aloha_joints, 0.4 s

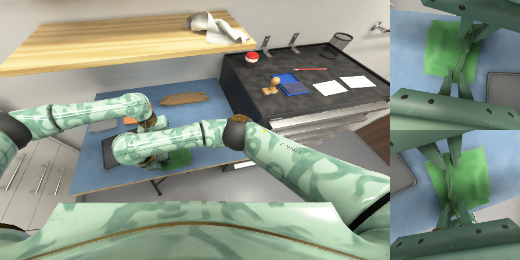R joints 66 -19 -98 80 103 -131 135, 305 120 848, 14 -26 -96, 20 -94 28, 18. L joints 71 43 -90 105 107 -78 -89, 397 131 849, -16 -32 -93, -20 94 -28, 15. Torso joints 343. Base. Head 0 58. Camera 133 0 1365, 53 0 -85, 0 -100 0
[1.231, 0.759, -1.565, 1.829, 1.873, -1.370, -1.562, 0.13, 1.149, -0.327, -1.706, 1.393, 1.798, -2.284, 2.365, 0.16, 0.343, 0.000, 0.000, 0.000, -0.001, 1.013]

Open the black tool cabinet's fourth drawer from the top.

[1.244, 0.764, -1.578, 1.848, 1.856, -1.391, -1.528, 0.23, 1.137, -0.326, -1.688, 1.391, 1.772, -2.260, 2.340, 0.25, 0.343, 0.000, 0.000, 0.000, -0.001, 1.012]
